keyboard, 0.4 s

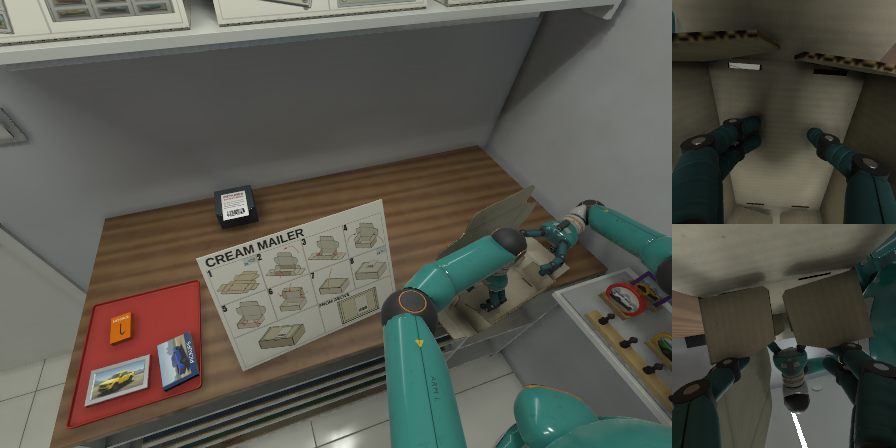R 533 684 479, -85 23 -48, 46 -12 -88, 83, tips 0 -47 147, 12 54 148, -12 51 148. L 391 745 396, 10 99 4, -50 2 87, 50, tips 0 34 146, 12 -33 146, -12 -33 146. Base. Camera 1605, 1 76 65, 100 -1 0

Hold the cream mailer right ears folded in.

R> k1 x15 thumb 0 8 -1 index 0 -8 0 middle 0 -7 0 L> z4 thumb 0 0 -2
